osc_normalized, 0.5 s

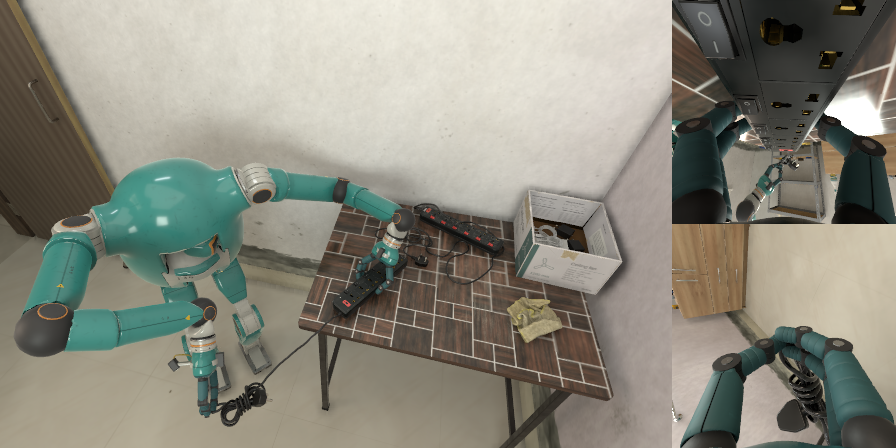R 530 -102 41, 64 -29 -71, -67 23 -71, 0, tips 0 -6 143, 12 -1 139, -12 5 142. L 402 461 23, 12 -54 -83, 98 22 1, 62, tips 0 38 145, 12 -42 147, -12 -41 146. Camera 977 -9 972, -63 37 -68, 51 86 0

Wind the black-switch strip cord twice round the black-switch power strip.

[0.010, -0.050, -0.011, -0.089, -0.023, -0.073, 1.00, 0.000, 0.000, 0.000, 0.000, 0.000, 0.000, 0.000, 0.000, 0.000, 0.000, 0.000, 0.000, 0.000, 0.000, 0.000, 0.25, 0.000, 0.000, 0.000, 0.000, 0.000, 0.000, 0.000, 0.000, 0.000]
